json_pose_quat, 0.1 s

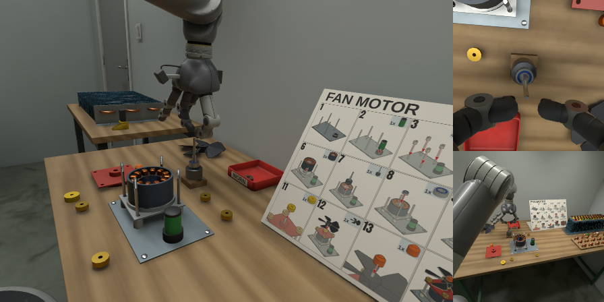R 595 -357 935, 1 7 -100, 10 99 7, 19, tips 0 -23 158, 30 124 158, 0 20 160, -30 125 156. Camera 223 -852 1111, 66 67 -33, 73 -69 5
{"arm": {"position": [0.595, -0.357, 0.935], "rotation": [0.001, 0.052, 0.998, 0.034], "gripper": 0.019, "thumb": [0.000, -0.023, 0.158], "index": [0.030, 0.124, 0.158], "middle": [0.000, 0.020, 0.160], "ring": [-0.030, 0.125, 0.156]}}

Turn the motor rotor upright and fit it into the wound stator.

{"arm": {"position": [0.594, -0.356, 0.912], "index": [0.030, 0.125, 0.157], "middle": [0.000, 0.019, 0.159], "ring": [-0.030, 0.125, 0.157]}}
